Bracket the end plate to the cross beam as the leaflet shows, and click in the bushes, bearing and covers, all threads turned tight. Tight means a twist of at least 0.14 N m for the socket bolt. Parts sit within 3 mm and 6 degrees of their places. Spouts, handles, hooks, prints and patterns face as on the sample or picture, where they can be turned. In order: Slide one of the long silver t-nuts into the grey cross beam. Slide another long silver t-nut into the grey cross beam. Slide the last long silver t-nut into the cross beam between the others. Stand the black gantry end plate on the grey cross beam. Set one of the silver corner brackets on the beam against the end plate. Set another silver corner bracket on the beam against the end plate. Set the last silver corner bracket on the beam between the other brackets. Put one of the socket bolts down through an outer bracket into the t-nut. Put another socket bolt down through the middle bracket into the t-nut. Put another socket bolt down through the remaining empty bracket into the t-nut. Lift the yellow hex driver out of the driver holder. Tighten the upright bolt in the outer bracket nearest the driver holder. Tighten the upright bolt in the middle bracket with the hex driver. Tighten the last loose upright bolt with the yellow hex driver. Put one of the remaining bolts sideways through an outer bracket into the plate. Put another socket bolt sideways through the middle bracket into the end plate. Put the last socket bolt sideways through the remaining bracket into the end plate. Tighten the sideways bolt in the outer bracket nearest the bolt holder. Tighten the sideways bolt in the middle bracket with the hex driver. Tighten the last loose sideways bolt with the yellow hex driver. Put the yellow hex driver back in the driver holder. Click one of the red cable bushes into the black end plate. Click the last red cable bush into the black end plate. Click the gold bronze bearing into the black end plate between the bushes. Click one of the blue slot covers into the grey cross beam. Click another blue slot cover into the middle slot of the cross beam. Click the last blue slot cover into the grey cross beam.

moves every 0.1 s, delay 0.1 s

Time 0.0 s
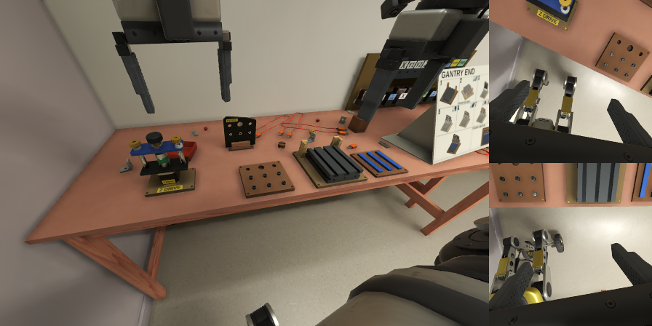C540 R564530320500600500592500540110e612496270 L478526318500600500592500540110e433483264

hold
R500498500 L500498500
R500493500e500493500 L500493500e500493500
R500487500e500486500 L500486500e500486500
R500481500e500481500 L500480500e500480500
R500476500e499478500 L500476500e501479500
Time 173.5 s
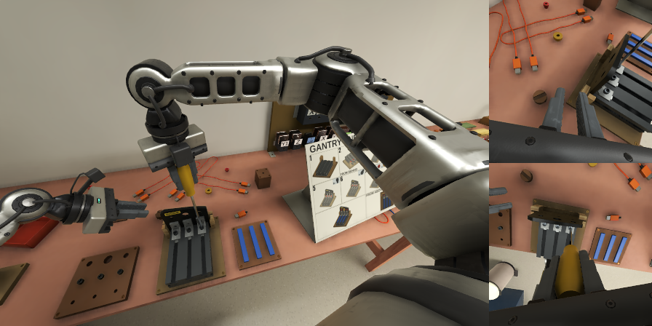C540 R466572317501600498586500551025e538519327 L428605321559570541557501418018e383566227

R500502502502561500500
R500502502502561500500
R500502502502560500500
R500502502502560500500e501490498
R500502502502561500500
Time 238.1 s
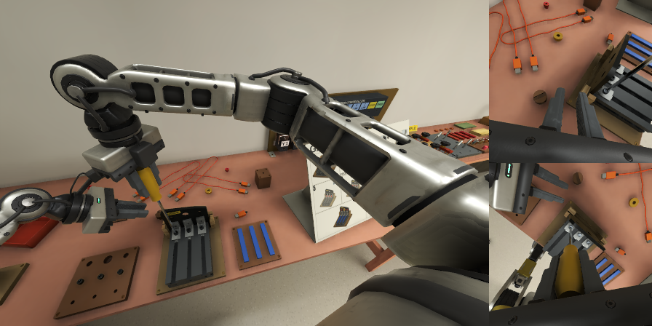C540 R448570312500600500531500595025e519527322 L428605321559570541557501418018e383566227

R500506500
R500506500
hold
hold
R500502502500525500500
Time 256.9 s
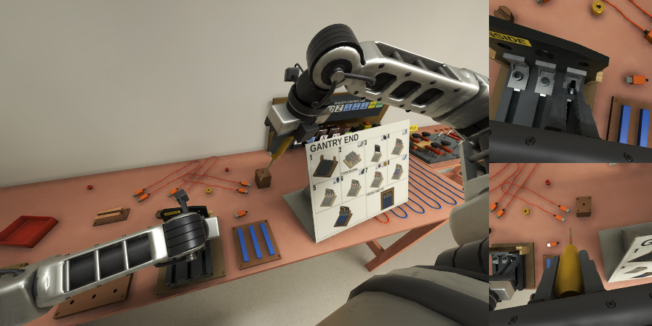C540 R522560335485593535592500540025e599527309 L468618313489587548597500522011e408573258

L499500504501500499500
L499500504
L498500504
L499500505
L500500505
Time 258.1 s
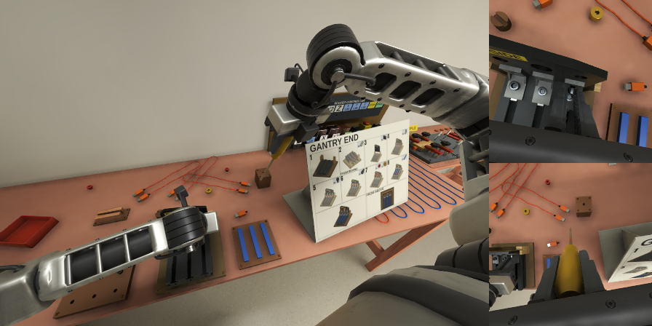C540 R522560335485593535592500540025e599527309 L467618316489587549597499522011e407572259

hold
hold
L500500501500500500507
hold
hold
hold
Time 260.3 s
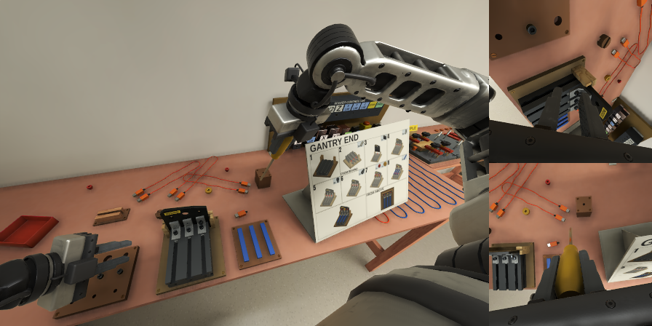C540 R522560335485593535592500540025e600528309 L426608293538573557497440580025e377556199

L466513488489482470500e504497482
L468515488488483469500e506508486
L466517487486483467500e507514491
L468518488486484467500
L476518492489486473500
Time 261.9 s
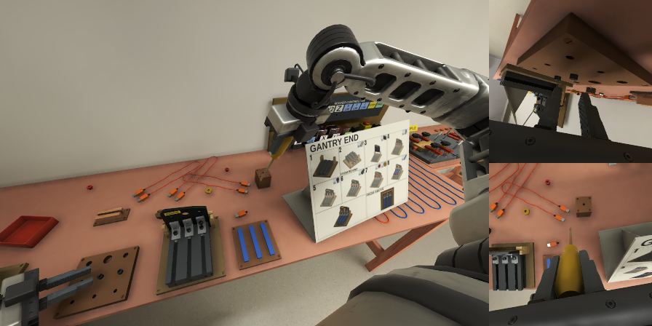C540 R522560335485593535592500540025e600528309 L402624286563550559432500573025e382564191

L504511504
L502508502
L501504501
hold
hold
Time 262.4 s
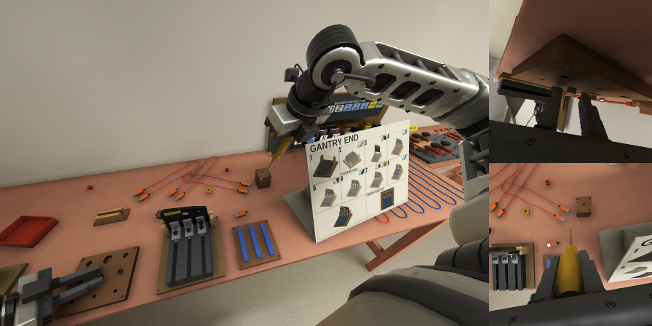C540 R522560335485593535592500540025e600528309 L403629288563551558432500574025e384568193

L500500500500500500484
hold
hold
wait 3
L500499500
L500497500
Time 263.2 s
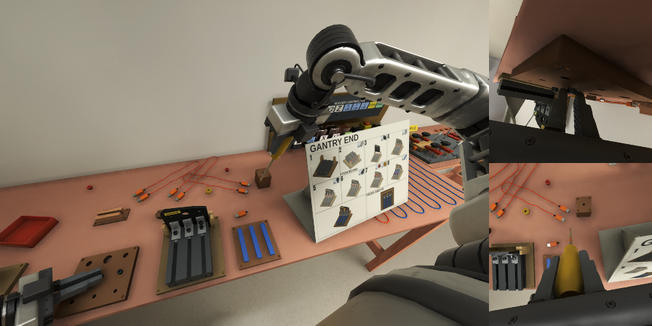C540 R522560335485593535592500540025e600528309 L403629288563551558432500574011e384568193

L500494500
L500492500
L502487501501501502500
L504483502503502506500
L510482505507505513500
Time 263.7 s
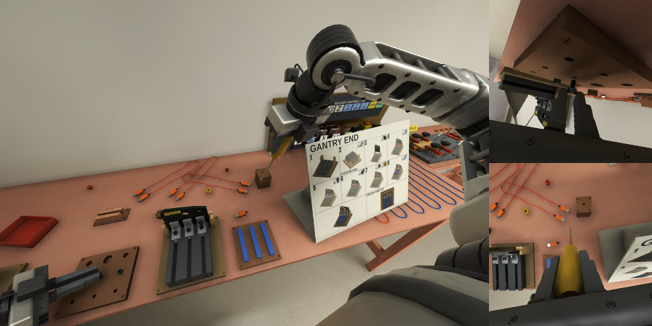C540 R522560335485593535592500540025e600528309 L404624288563551558433497574011e383565192

L518483508510509521500
L527485511513513528500
L534487512514516532500
L537490510512517531500e492489514
L536491508510515528500e493493517
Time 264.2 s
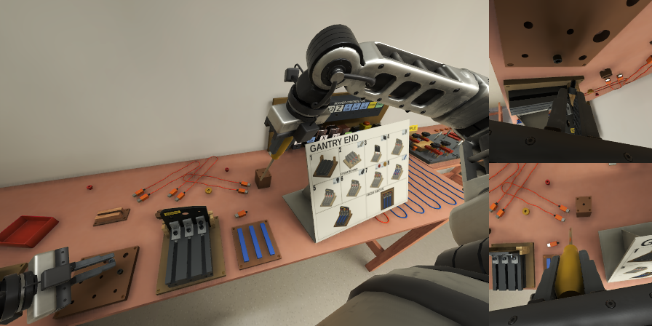C540 R522560335485593535592500540025e599528309 L417616293549565559461456581011e379558192

L536491508509516527500
L541491509509518529500
L544490511508520532500
L546489512507522534500
L545488512506524535500
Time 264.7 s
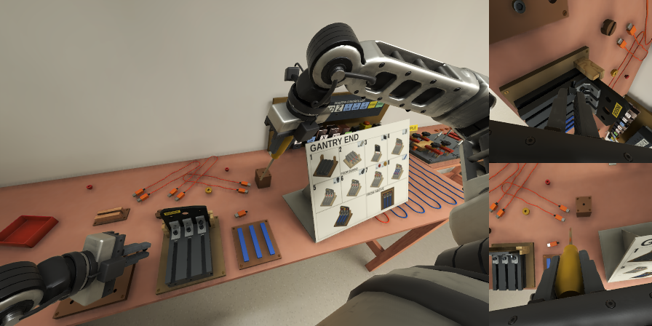C540 R522560335485593535592500540025e599527309 L440611297530577557519437575011e380564205

L542491511504525535500
L536495510501525534500
L526503510499526534500
L516510510497526533500
L507516511496523529500
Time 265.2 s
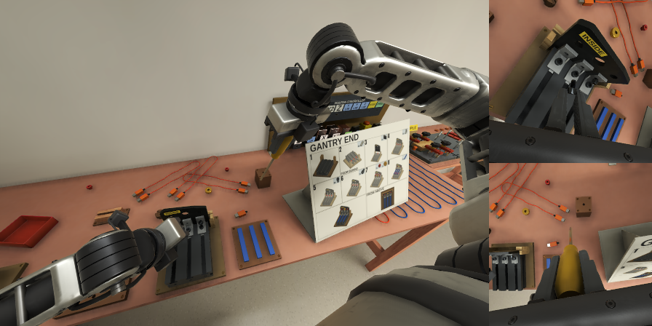C540 R522560335485593535592500540025e599527309 L458609303504585553582468546011e392574238

L501518512496520524500
L498516513497514516500
L497513512498508509500
L498509509499503504500
L499506506
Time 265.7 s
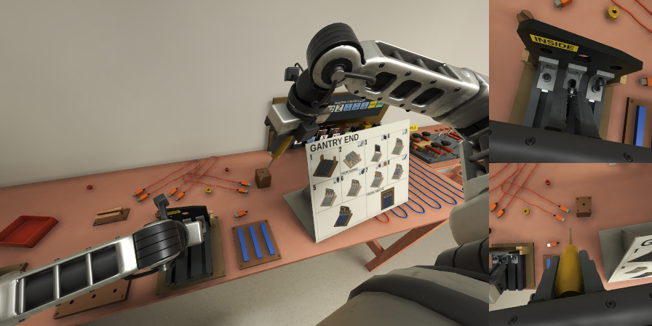C540 R522560335485593535592500540025e599527309 L459617309489586549597500522011e399571252

L500503503500500500500
hold
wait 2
L499499500
L499499501
L499500503
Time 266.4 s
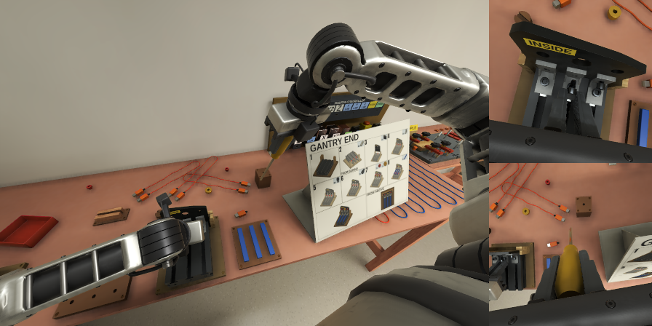C540 R522560335485593535592500540025e599527309 L459618310489586549598500522011e400571252

L499500504499500499500
L499500504
L499499505500500500500
L499500505
L499500505
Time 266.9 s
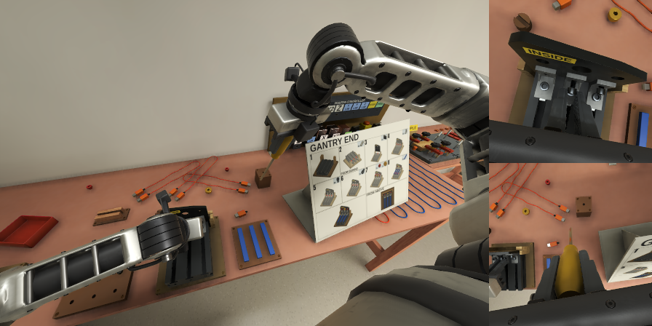C540 R522560335485593535592500540025e599527309 L458618312489587548598500522011e400571253

L499500504
L499499503
hold
hold
L499499502501500500507
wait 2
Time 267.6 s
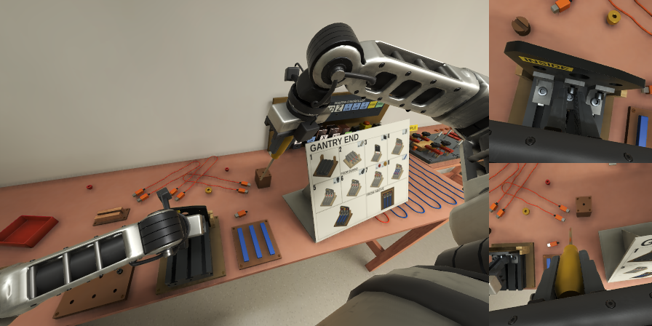C540 R522560335485593535592500540025e599527309 L458618314489587548598500522011e400571253

hold
hold
hold
hold
L501498498
L501495496
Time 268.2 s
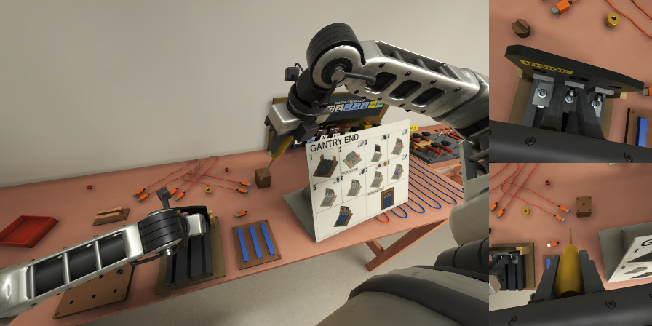C540 R522560335485593535592500540025e599527309 L458618314489586549598500522018e400570253

L499489492500498498500
L495484488501495495500
L487480483502490488500
L479481479503484481506
L474487479503478473500
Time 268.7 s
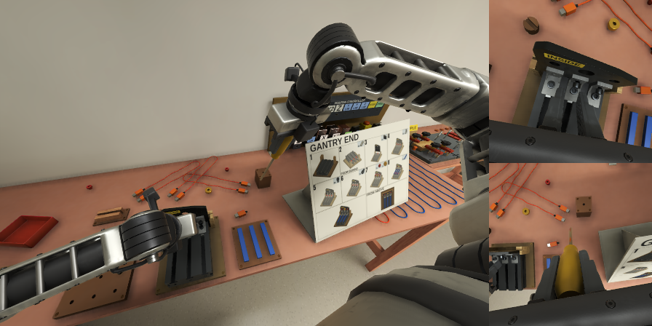C540 R522560335485593534592500540025e599527309 L455611309493587550595491530018e395569249

L473494482501474467500
L475499486500472465500
L479502489498472464500
L480504490497472463500
L478505490496472463500
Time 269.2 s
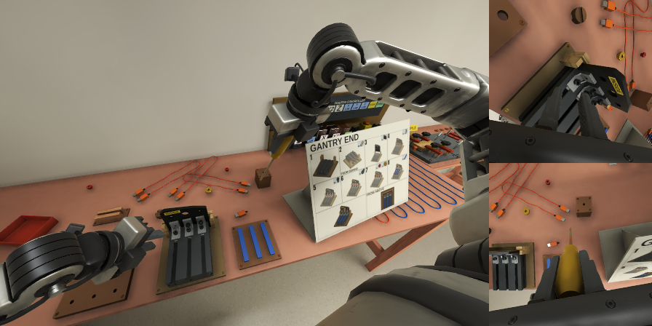C540 R522560335485593534592500540025e600527309 L442608300519583553551445566024e382567219

L476507489494474463500
L474508488491476463500
L471509487489479466500
L471510487488482469500e501490476
L470512487487483468500e506503478
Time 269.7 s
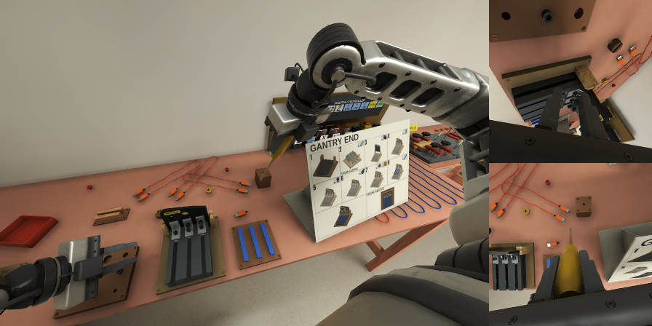C540 R522560335485593535592500540025e599527309 L428612294545569557476448582024e378557198

L469514485486482465500e509511481
L473514488488484468500e509513487
L481514493490487475500e508515495
L489513497493492484500
L497511500496496492500
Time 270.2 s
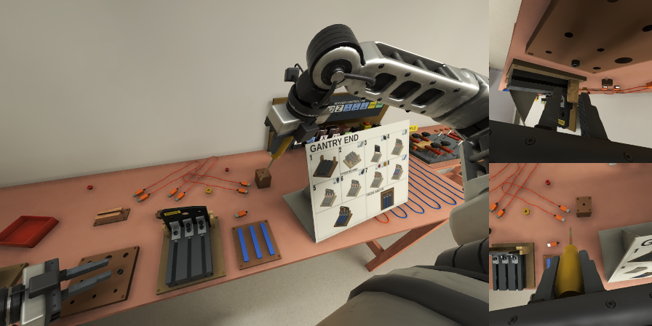C540 R522560335485593535592500540025e600528309 L413619288562552559435493575024e382562190

L501506501
L501503501
hold
hold
hold
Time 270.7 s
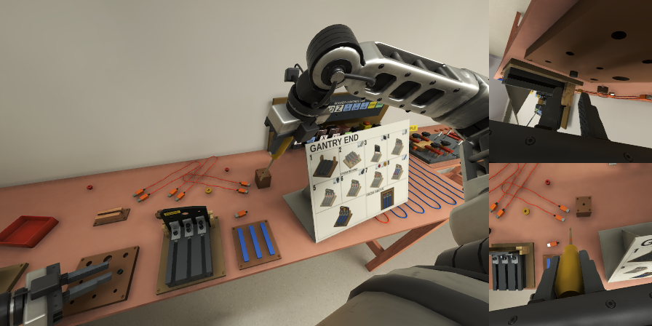C540 R522560335485593535592500540025e600528309 L412622288563550559432500573024e383565190

L501501500
L502503501
L503508502
L504511504
L505512504
L504511504
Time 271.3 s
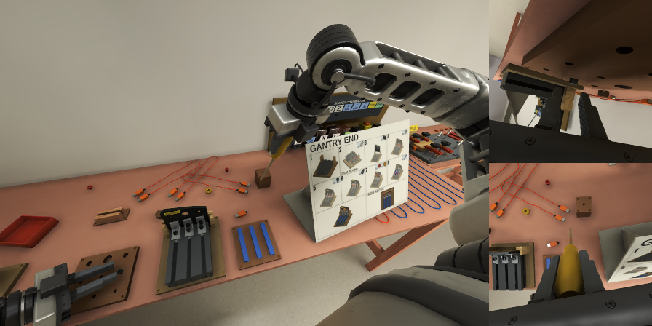C540 R522560335485593535592500540025e600528309 L414626289563550559432500573024e384567191

L503508502
L501504501
hold
hold
L500500500500500500485
hold
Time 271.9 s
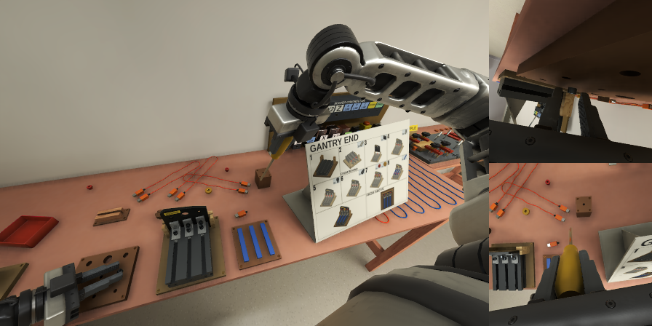C540 R522560335485593535592500540025e600528309 L415629290563550559432500573024e385570193

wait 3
L500501500500500500497
hold
hold
L500499500
L500498500
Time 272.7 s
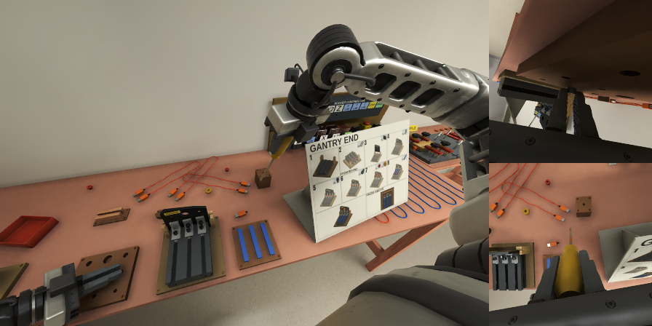C540 R522560335485593535592500540025e599528309 L415629290563550559432500573010e385570193

L500495500
L501491500
L502487501501501502500
L503485502503503506500
L508486503506506513500
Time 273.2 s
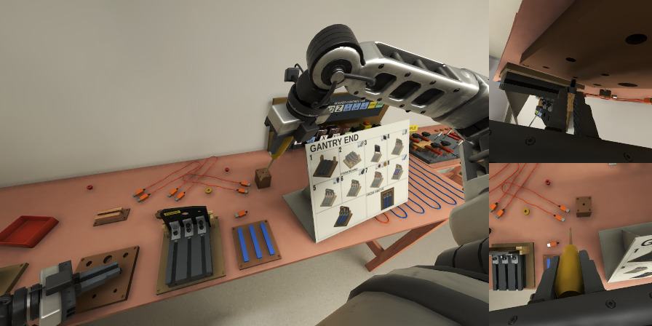C540 R522560335485593535592500540025e600528309 L416624290563551559433497574010e384568192

L513488504509510520500
L517492506513514528500
L519495508515516533500
L521496508514518535500
L522497508513520535500
